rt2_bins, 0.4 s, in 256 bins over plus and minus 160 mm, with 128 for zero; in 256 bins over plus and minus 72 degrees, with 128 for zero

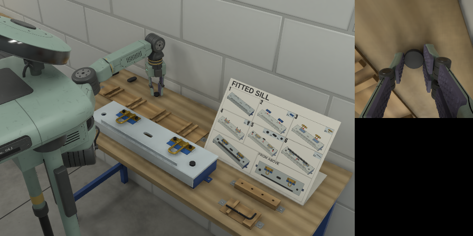R 795 307 28, 0 0 -100, 93 -37 0, 27. Base. Camera -156 -898 976, 54 60 -59, 75 -67 1

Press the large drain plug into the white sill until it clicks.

0 127 128 133 128 128 128 221 128 128 128
